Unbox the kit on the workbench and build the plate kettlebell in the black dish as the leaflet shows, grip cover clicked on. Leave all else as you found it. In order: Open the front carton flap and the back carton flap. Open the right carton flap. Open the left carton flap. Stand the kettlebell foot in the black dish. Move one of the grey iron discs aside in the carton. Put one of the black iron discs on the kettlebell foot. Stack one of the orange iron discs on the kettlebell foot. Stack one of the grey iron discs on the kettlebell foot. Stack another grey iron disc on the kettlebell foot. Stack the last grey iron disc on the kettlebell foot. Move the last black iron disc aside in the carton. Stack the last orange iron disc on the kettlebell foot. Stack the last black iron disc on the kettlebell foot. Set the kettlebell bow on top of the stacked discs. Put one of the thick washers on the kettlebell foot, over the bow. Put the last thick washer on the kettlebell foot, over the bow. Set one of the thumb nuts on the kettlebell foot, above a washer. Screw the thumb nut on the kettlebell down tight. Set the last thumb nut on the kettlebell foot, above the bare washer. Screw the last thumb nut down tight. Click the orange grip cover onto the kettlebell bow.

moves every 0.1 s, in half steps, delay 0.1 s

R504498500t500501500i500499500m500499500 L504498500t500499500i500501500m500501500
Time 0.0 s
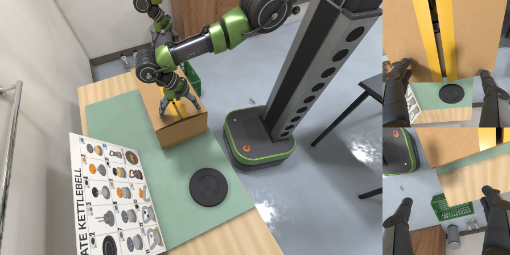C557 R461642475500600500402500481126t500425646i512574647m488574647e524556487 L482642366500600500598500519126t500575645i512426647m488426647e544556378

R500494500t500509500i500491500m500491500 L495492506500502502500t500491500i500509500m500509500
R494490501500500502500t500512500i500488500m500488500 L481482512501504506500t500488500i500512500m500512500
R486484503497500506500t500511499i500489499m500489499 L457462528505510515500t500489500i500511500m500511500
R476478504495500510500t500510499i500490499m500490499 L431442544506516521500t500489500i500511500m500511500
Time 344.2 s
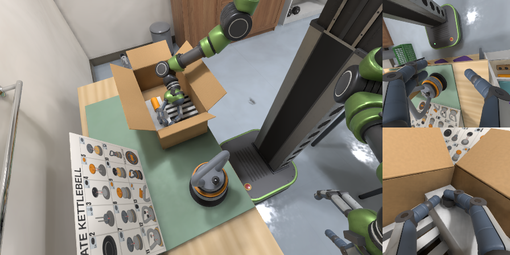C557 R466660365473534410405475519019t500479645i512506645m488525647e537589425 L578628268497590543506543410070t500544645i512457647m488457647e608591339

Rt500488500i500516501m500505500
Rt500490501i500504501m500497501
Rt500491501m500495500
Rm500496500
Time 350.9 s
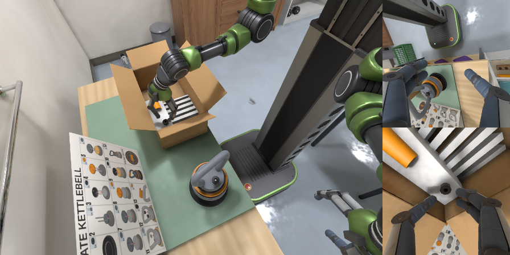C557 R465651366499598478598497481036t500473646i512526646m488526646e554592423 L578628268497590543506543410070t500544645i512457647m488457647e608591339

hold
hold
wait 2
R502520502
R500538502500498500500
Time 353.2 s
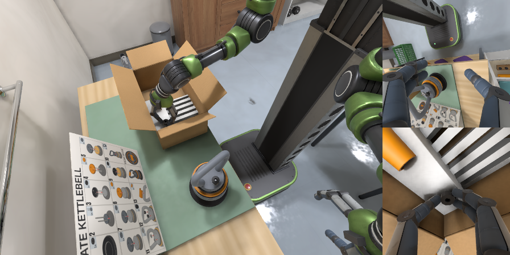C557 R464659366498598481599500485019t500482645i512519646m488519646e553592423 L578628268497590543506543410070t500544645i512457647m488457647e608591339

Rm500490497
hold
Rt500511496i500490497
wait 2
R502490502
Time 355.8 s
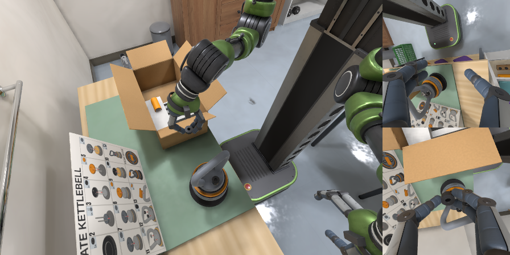C557 R492624331504600492595499531018t500483645i512518646m488519646e550590412 L578628268497590543506543410070t500544645i512457647m488457647e608591339

R525502454492454499500
R524504456492454499500
R525508454492454499500
R527522452490454497500
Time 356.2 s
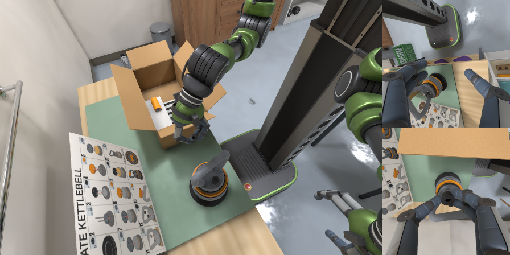C557 R496625323507599490583500555018t500483645i512518646m488519646e550590411 L578628268497590543506543410070t500544645i512457647m488457647e608591339

R529536449490456497500
R531556455492468497500
R530570463492480497500
R527578472494492497500
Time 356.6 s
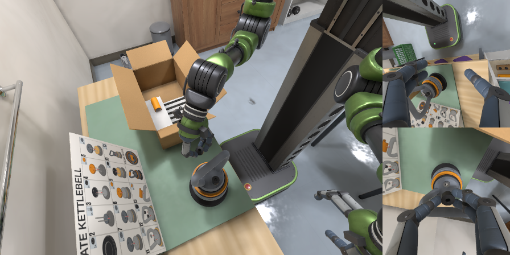C557 R500631315511599488569502573018t500483645i512518646m488519646e549590409 L578628268497590543506543410070t500544645i512457647m488457647e608591339

R522574478494498497500t500510497i500490496m500489496
R515550485496500498500
R509526495
hold
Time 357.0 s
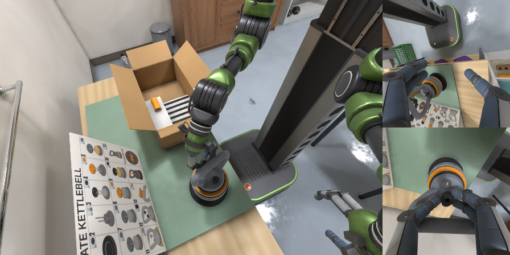C557 R504642311512598486567502574018t500483645i512518646m488518646e549590408 L578628268497590543506543410070t500544645i512457647m488457647e608591339

hold
hold
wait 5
R500512502502500500500
R500526502504500498500
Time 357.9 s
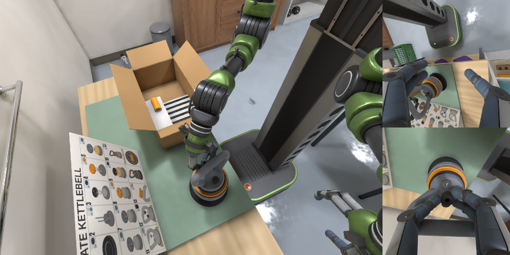C557 R504643311513598485567502574018t500483645i512518646m488518646e549590408 L578628268497590543506543410070t500544645i512457647m488457647e608591339

R500538502508500499500
R502540502508500499500
R502528502
hold
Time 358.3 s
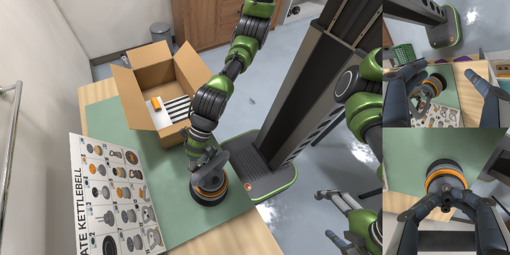C557 R504648311513598489567499574018t500483645i512518646m488518646e548589407 L578628268497590543506543410070t500544645i512457647m488457647e608591339

hold
hold
hold
R500500502
R500502500
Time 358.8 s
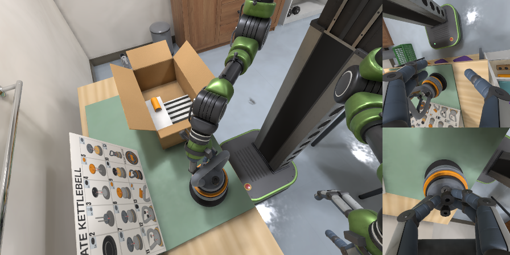C557 R504650311513599490567499574018t500483645i512518646m488518646e548589406 L578628268497590543506543410070t500544645i512457647m488457647e608591339

R500504500
R502506502
R502506502
R502508502
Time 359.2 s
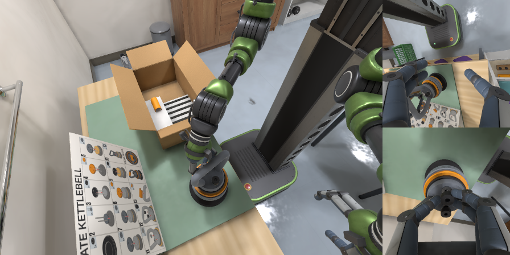C557 R504651311513599490567499574018t500483645i512518646m488518646e548589406 L578628268497590543506543410070t500544645i512457647m488457647e608591339

R502506502
R502506502
R502504502
R502504502
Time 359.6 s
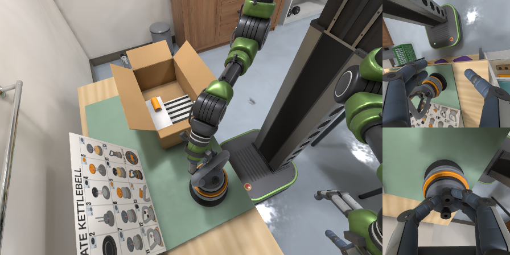C557 R504652311513599490567499574018t500483645i512518646m488518646e548589406 L578628268497590543506543410070t500544645i512457647m488457647e608591339

hold
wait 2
R502500504t500506498i500496499m500495499
R503500506t500501500i500499500m500499500
R505500509t500498500i500501500m500501500
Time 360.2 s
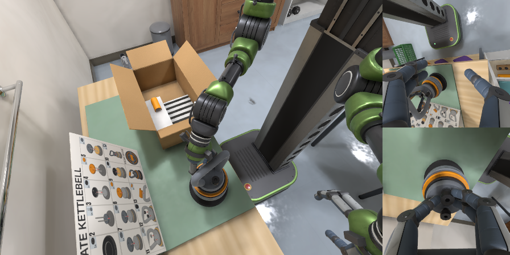C557 R504653311513599490567499574019t500482645i512518646m488518646e548589406 L578628268497590543506543410070t500544645i512457647m488457647e608591339

R507498511502500498500t500497500i500503500m500503500
R507498513t500497500i500504500m500504500
R509496513504498496500t500492499i500509500m500508500
R509496515504498496500t500483499i500516500m500516500
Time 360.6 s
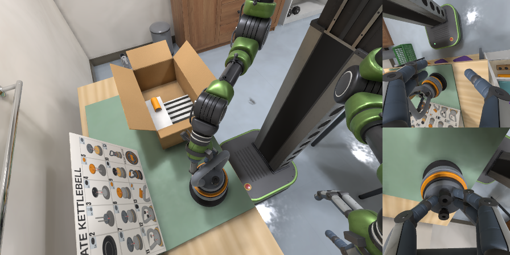C557 R505652312514599490567498574028t500476646i512521646m488521646e549589406 L578628268497590543506543410070t500544645i512457647m488457647e608591339

R509494515506498497500t500474498i500523500m500523500
R509494515504498496500t500473498i500523500m500523500
R509494513504498496500t500486500
R509494513505498494500t500497501
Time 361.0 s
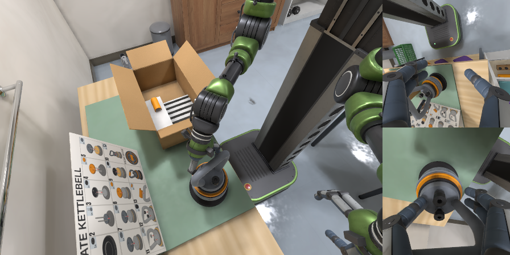C557 R506652314516599494566494575080t500448644i512545647m488545647e549589407 L578628268497590543506543410070t500544645i512457647m488457647e608591339

R509494513507498495500
R509494515
R509494513504500496500
R507494511
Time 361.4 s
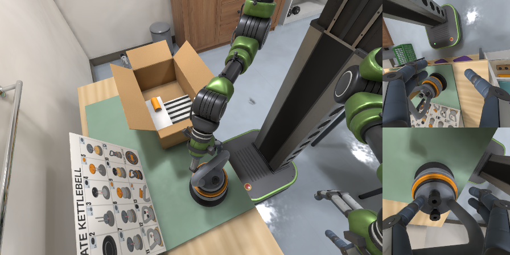C557 R507651316519598497565490575084t500449646i512550646m488550646e549589407 L578628268497590543506543410070t500544645i512457647m488457647e608591339

R503496506502500498500
hold
hold
hold
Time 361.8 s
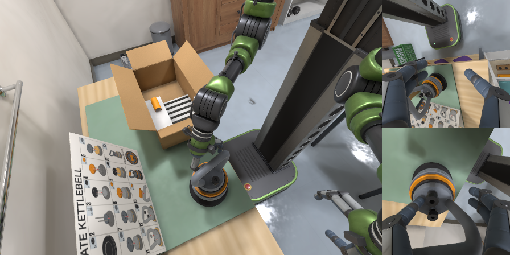C557 R508651317520598498565488575084t500449646i512550646m488550646e549589407 L578628268497590543506543410070t500544645i512457647m488457647e608591339

R502498504502500502500
R503498508504500504500
R505498513507500507500
R504498517509500507500
R506498517509500507500
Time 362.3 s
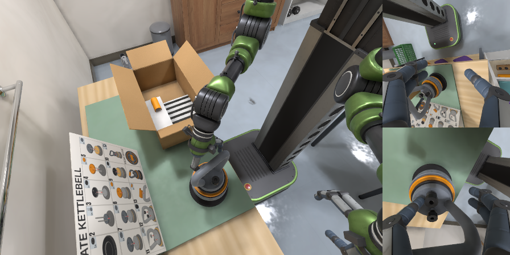C557 R508651318518598500565488575084t500449646i512550646m488550646e549589408 L578628268497590543506543410070t500544645i512457647m488457647e608591339

R504500518509500509500
R506500519509498509500
R508500519509498507500t500504500
R510500519510500505500t500505500
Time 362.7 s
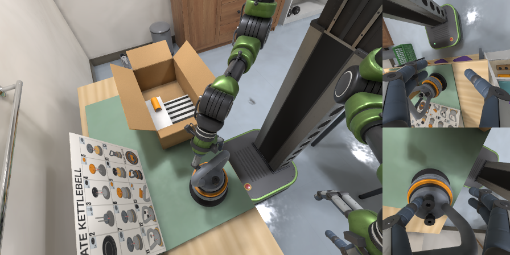C557 R508651320513599505566488574087t500445645i512550646m488550646e550590408 L578628268497590543506543410070t500544645i512457647m488457647e608591339

R510500517508500505500t500506500
R512500517506500505500t500508500
R515500515t500509501
R517500514500498500500t500509501
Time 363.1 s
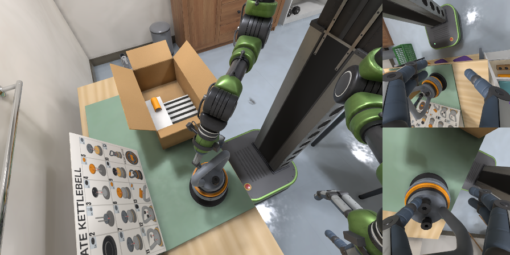C557 R509651322510599509566487574088t500445645i512550646m488550646e551590409 L577628268497590543506543410070t500544645i512457647m488457647e608591339

R517500512498498498500t500509501
R517500512498498496500
R517500508496498496500
R518500504495498493500
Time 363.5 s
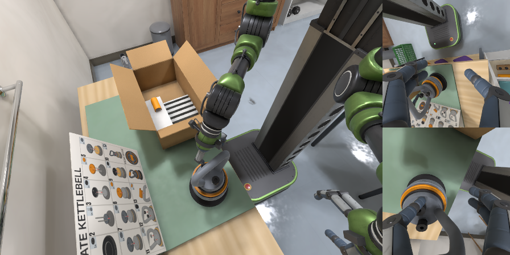C557 R511651325510599509567487573080t500453646i512550646m488550646e552590411 L578628268497590543506543410070t500544645i512457647m488457647e608591339

R516500502493498493500t500499500
R514500501491500491500t500496500
R514500501491500491500t500495500
R514500501489500491500t500494500
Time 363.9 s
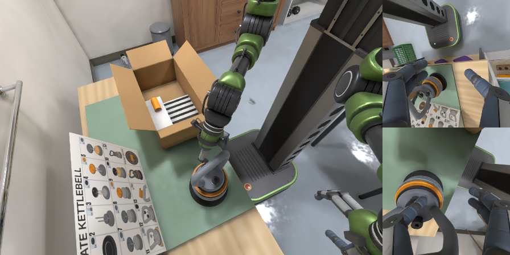C557 R514651325513599506566487574078t500454646i512550646m488550646e553591413 L578628268497590543506543410070t500544645i512457647m488457647e608591339

R514500497489500493500t500494499
R513500493489500491500
R511500489489500491500t500495499
R509500487489498491500t500494500
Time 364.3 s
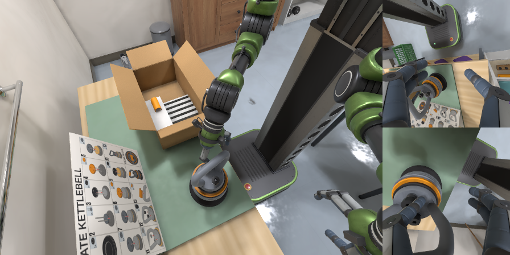C557 R516651325518598500566488575081t500451645i512550646m488550646e554591416 L578628268497590543506543410070t500544645i512457647m488457647e608591338

R509500487489498491500
R505500486489498491500t500493500
R501500486491500491500
R495500485493500493500t500493499
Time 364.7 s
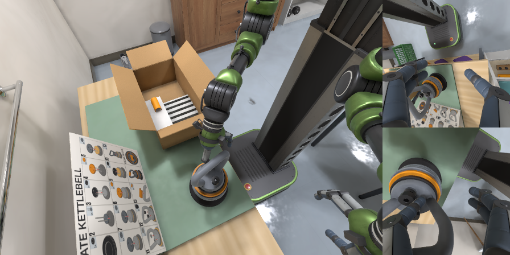C557 R517651323523597494564489576082t500451646i512550646m488550646e554591416 L578628268497590543506543410070t500544645i512457647m488457647e608591338

R493500485492500495500t500492499
R491502485492500495500
R489502485492500495500t500490499
R485502486
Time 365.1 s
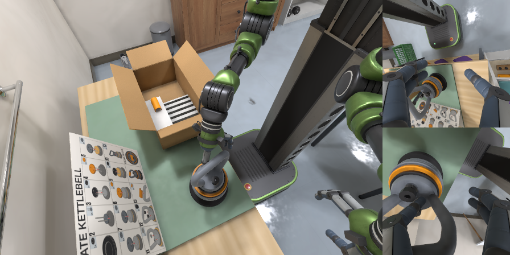C557 R518651320527596490564490576081t500452646i512550646m488550646e553591416 L578628268497590543506543410070t500544645i512457647m488457647e608591338

R483502490t500489499
R480500494
R480500496
R480500498t500496499
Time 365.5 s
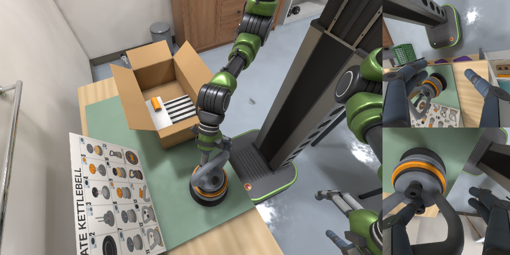C557 R516651318529595488563491577087t500445645i512550646m488550646e552591414 L578628268497590543506543410070t500544645i512457647m488457647e608591338

R482500500504502502500t500499499
R484498502506502505500t500502500
R486498503507502507500t500503500
R486498503509502507500t500505501
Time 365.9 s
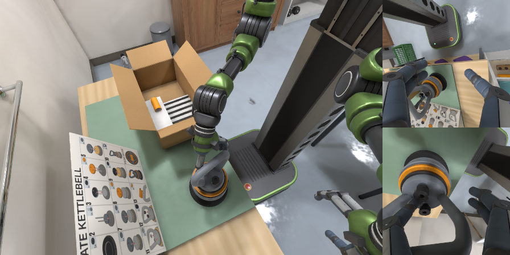C557 R513651317528595489563490577091t500442644i512550646m488550646e551590412 L578628268497590543506543410070t500544645i512457647m488457647e608591338

R485498505511502509500t500506501
R487498509513502511500t500506501
R489498513515502514500t500506501
R490498515515500514500t500506501
